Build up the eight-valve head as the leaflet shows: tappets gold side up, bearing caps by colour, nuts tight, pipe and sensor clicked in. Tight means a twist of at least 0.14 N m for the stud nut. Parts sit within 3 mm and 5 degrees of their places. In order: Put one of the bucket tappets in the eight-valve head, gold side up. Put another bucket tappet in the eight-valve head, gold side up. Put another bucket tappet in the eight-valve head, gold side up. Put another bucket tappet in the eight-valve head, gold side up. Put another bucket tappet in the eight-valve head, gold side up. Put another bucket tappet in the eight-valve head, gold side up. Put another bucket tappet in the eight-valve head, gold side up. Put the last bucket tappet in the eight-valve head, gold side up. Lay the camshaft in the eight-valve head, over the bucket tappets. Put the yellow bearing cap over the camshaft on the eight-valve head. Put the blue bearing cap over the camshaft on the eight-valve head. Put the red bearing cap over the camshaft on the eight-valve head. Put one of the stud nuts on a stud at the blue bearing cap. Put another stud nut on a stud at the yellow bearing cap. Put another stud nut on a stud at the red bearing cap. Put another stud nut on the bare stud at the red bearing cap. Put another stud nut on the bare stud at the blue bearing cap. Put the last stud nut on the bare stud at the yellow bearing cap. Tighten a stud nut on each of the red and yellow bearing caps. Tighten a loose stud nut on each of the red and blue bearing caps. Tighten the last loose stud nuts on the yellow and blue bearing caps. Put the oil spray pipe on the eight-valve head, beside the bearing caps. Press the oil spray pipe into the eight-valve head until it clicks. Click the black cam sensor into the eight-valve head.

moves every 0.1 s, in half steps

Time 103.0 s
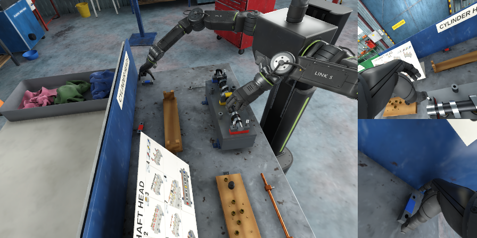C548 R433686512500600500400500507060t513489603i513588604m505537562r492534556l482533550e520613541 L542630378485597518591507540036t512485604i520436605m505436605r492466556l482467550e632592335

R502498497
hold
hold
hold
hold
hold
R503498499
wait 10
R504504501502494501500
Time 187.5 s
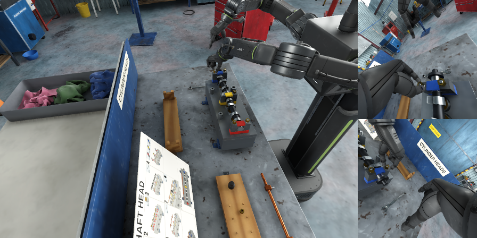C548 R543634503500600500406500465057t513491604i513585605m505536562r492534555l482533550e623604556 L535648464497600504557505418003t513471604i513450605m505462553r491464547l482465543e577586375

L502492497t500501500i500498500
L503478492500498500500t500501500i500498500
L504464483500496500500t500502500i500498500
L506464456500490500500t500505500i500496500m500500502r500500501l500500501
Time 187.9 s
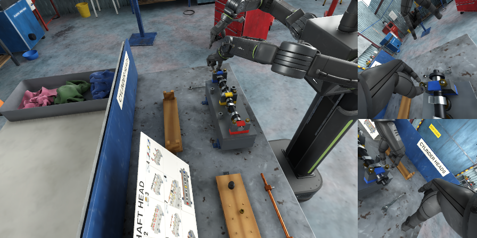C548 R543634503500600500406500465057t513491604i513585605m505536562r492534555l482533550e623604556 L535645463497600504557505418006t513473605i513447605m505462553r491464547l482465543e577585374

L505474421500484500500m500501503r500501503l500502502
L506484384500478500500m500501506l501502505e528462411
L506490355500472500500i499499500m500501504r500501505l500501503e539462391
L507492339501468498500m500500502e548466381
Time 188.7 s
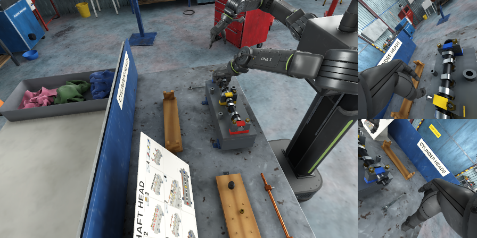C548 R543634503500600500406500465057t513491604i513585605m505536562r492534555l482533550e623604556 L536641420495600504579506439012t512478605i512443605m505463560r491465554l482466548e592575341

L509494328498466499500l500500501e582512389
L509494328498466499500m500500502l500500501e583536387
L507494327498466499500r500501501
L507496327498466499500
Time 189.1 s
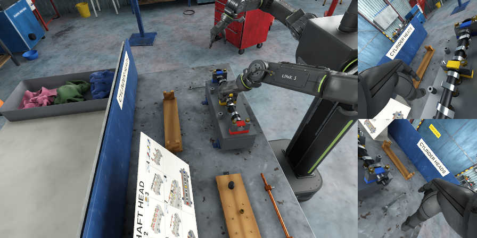C548 R543634503500600500406500465057t513491604i513585605m505536562r492534555l482533550e623604556 L537640393495600504589506454012t512478605i512443605m505463562r491466555l482467549e605580323

L507500327498466499500m500500501l501500501e592564410
L509510328498466499500
L509522328498466499500
L507538331498466499500l500501500e581580444
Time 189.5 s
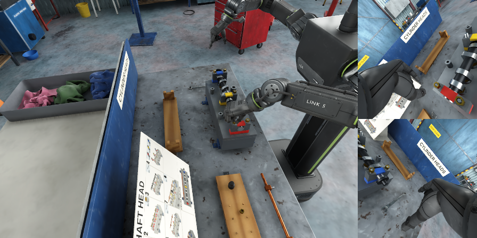C548 R543634503500600500406500465057t513491604i513585605m505536562r492534555l482533550e623604556 L538641366495600503596506472012t512478605i512443605m505464562r491466556l482467550e620590309

L506554336498466499500e572572457
L507570341498468499500
L507584349498470499500
L507596356497470501500
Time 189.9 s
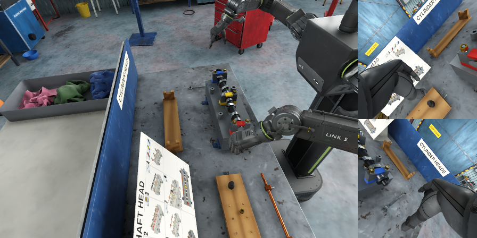C548 R543634503500600500406500465057t513491604i513585605m505536562r492534555l482533550e623604556 L539651340495600502599506489012t512478605i512443605m505464562r491467556l482467550e631601303

L507602363497472501500
L508608366497472501500
L507608370498474499500e513536494
L507604382498476499500e503532495
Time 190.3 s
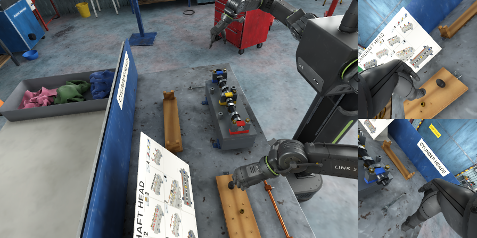C548 R543634503500600500406500465057t513491604i513585605m505536562r492534555l482533550e623604556 L540665321495600501600505503012t512478605i512443605m505464562r491467556l482467550e636608301

L506596401497480501500e493524500
L504584433
L503570463
L503546485
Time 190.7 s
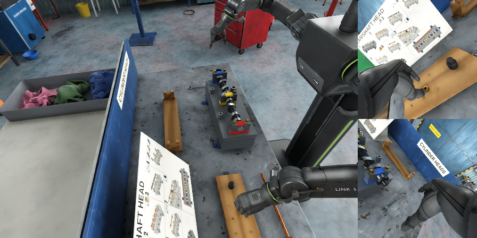C548 R543634503500600500406500465057t513491604i513585605m505536562r492534555l482533550e623604556 L540681306495600500599505513012t512478605i512443605m505464562r491467556l482467550e635611301

L502524494500498500500
hold
hold
hold
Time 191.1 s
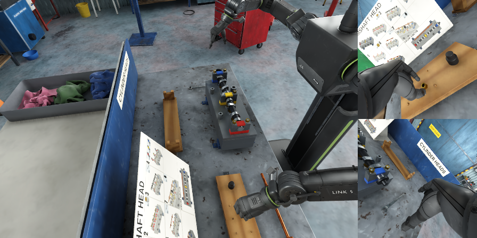C548 R543634503500600500406500465057t513491604i513585605m505536562r492534555l482533550e623604556 L540685305495600500599505514012t512478605i512443605m505464562r491467556l482467550e634612301

L502498501
hold
hold
L502498504
hold
L501498503
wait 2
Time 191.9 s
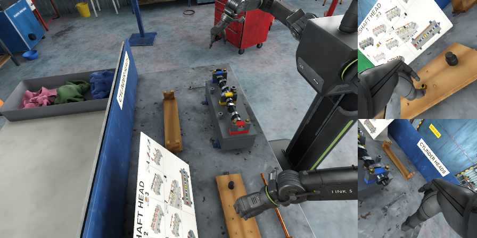C548 R543634503500600500406500465057t513491604i513585605m505536562r492534555l482533550e623604556 L540685306495600500599505514012t512478605i512443605m505464562r491467556l482467550e634612301

L501510503
L501520503499502502500t500497500i500503500
L500522500t500495500i500505500
L500514500t500495500
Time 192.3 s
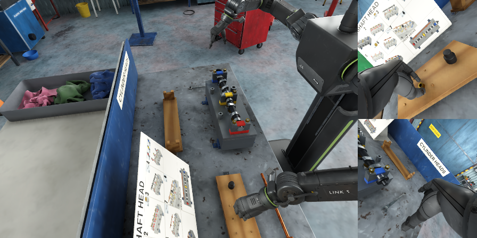C548 R543634503500600500406500465057t513491604i513585605m505536562r492534555l482533550e623604556 L540687306494600499599506513008t512476605i513446605m505464562r491467556l482467550e633612302

L500506500t500495500i500505500
L502504501t500495500i500505500
Lt500495500i501505500
Lt501496499i501504499
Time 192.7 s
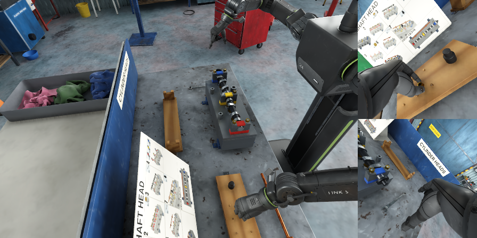C548 R543634503500600500406500465057t513491604i513585605m505536562r492534555l482533550e623604556 L540688306494600499599506513002t512472605i513449606m505464562r491467556l482467550e632613302

Lt501492497i501509497m500500498r500499498l500499499
Lt502487495i502514494m500500497r500500497l501500498
L503496499i502513495l501500498
L503490499t502485495i502514495m500500497r500500498l501499498
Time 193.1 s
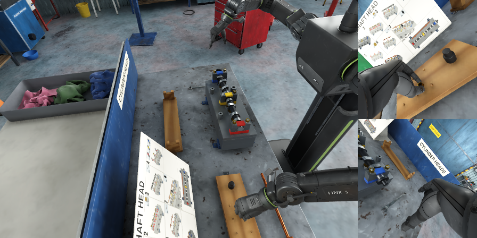C548 R543634503500600500406500465057t513491604i513585605m505536562r492534555l482533550e623604556 L540688306494600499599506513001t512471604i513451605m505463560r492467553l482467548e632613302

L503470502i502513495r500500498l501500498
L502452511m500500497r500500498l500500498
L502434537500502500500
L500426568500506500500m500500497r500500498l500500498
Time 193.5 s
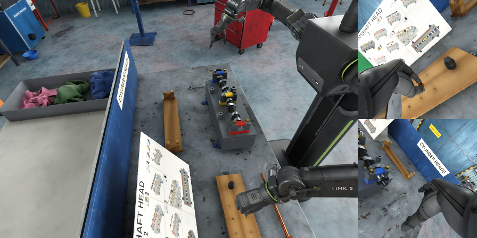C548 R543634503500600500406500465057t513491604i513585605m505536562r492534555l482533550e623604556 L540681309494600499599506512001t512471604i513451605m505463557r492467551l482467546e635612301

L501420599500508500500
L501414621500510500500
L500412633500510500500m500500498r500499498l500499499
L502412638501512498500
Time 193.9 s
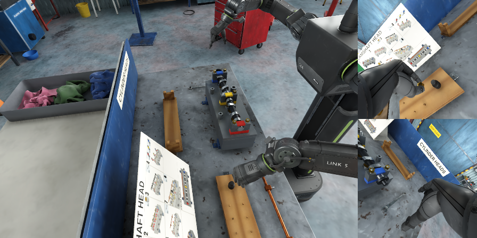C548 R543634503500600500406500465057t513491604i513585605m505536562r492534555l482533550e623604556 L540668328494600499600506507001t512471604i513451605m506463554r492466549l482466544e634610301

L500410640501512498500
L502412641501512498500m500499499r500499499l500499499e446462517
L503410639500510500500e436454524
L503412639500510500500e428448532
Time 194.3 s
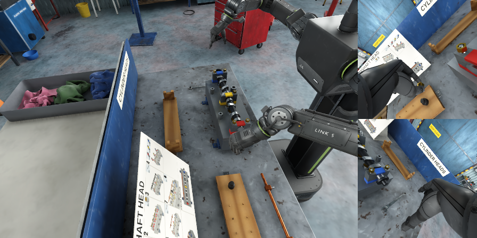C548 R543634503500600500406500465057t513491604i513585605m505536562r492534555l482533550e623604556 L539655347495600500600505502002t512471604i513451605m506462553r492465548l482465543e626604304

L503412639500510500500e423444540
L502414638500512500500e421442546
L502418641502512501500r500499499e419440556
L501428645503512499500e414442568
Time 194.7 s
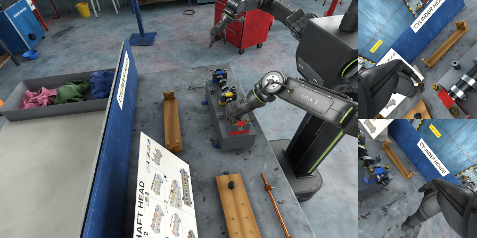C548 R543634503500600500406500465057t513491604i513585605m505536562r492534555l482533550e623604556 L539640373494600500600506495002t512471604i513451605m506462553r492464547l482465543e614595311

L503446654503512499500e411444580
L503466658500514500500e408450590
L503490661500514500500e406462601
L503508658502514501500e410478606
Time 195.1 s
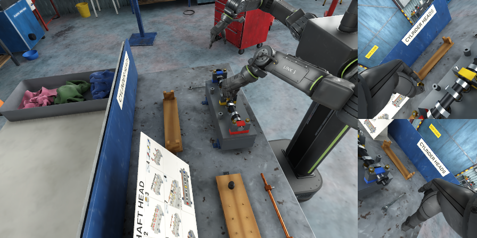C548 R543634503500600500406500465057t513491604i513585605m505536562r492534555l482533550e623604556 L539635398495600500599505488002t512471604i513451605m506462553r492464547l482465543e599586324

L503522646502512501500e418490604
L504528628503510499500e433498597
L502534590
L502538554
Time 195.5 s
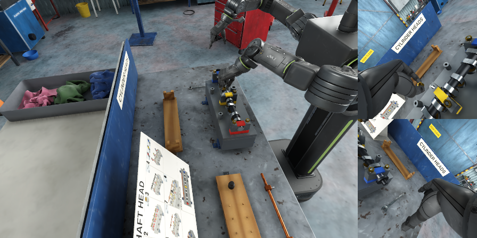C548 R543634503500600500406500465057t513491604i513585605m505536562r492534555l482533550e623604556 L539638417495600501598505483002t512471604i513451605m506462553r492464547l482465543e587585340

L503534524502502501500
L503524507
hold
L503506499
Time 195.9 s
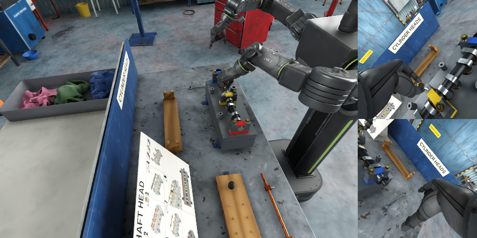C548 R543634503500600500406500465057t513491604i513585605m505536562r492534555l482533550e623604556 L539643420495600501598505483002t512471604i513451605m506462553r492464547l482465543e585587343

hold
hold
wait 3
L503500495
hold
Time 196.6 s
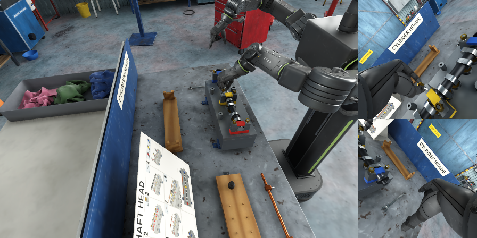C548 R543634503500600500406500465057t513491604i513585605m505536562r492534555l482533550e623605556 L539643420495600501598505483002t512471604i513451605m506462553r492464547l482465543e585587343

L503500495
hold
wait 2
L501500498
L499504497
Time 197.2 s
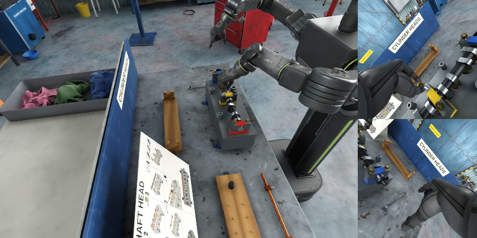C548 R543634503500600500406500465057t513491604i513585605m505536562r492534555l482533550e623605556 L539644420495600501598505483002t512471604i513451605m506462553r492464547l482465543e585588342

L499508497
L501510498
L502510497
L504512498
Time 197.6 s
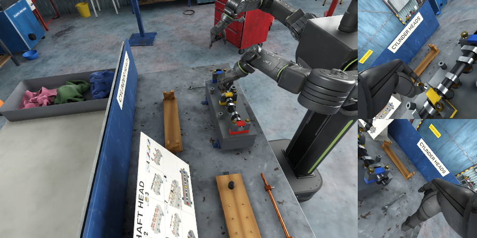C548 R543634503500600500406500465057t513491604i513585605m505536562r492534555l482533550e623605556 L538645420495600501598505483002t512471604i513451605m506462553r492464547l482465543e585588343

L504512498
L503512499
L501510498
L501510498
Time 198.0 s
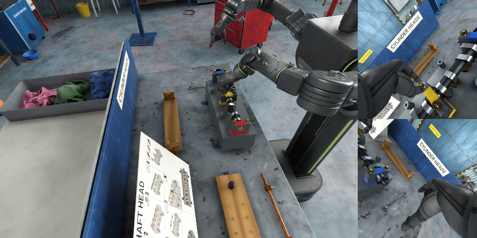C548 R543634503500600500406500465057t513491604i513585605m505536562r492534555l482533550e623605556 L539647420495600501598505483002t512471604i513451605m506462553r492464547l482465543e584590343

L502508497
hold
L501500498
hold
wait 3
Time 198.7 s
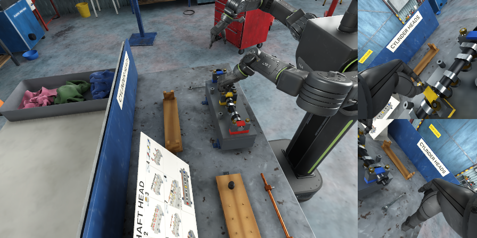C548 R543634503500600500406500465057t513491604i513585605m505536562r492534555l482533550e623604556 L539648420495600501598505483002t513471605i513451605m506462553r492464547l482465543e584590343

hold
L502498497t503487496i502511496
Lt501494498i501505498
L501496498t500501500i500499500
L501494498
L501486498t500501500i500499500
L502476497t500502500i500498500
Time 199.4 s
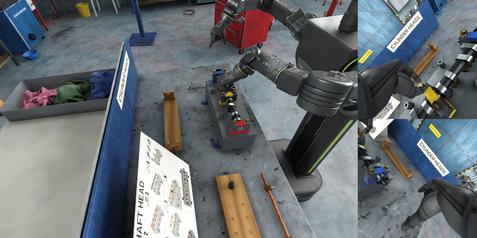C548 R543634503500600500406500465057t513491604i513585605m505536562r492534555l482533550e623605556 L539647420495600501598505483005t513474605i513449605m506462553r492464547l482465543e584590343

L504470498t500503500i500496500
L504470498t500505500i499495500m500502503r500500503l500501503
Lt500503500i499496500m500501503r500501503
L501488498m500501506r500502506l501502505
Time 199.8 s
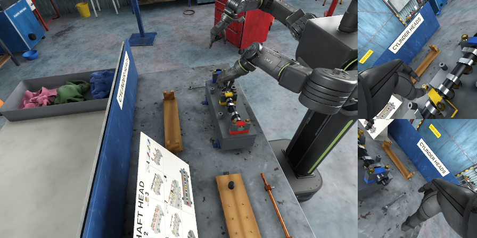C548 R543634503500600500406500465057t513491604i513585605m505536562r492534555l482533550e623605556 L539643420495600501598505483011t513478605i513444605m506463556r492465550l482466545e585588342

Lm500500505r500501503l500500503
Lm500500503l500500502
Lm500500502r500500502l500500501
Lm500500502l501501502
R504494498 L504496498
R504486498e498486499 L504486498m499500502r500500502e499486502
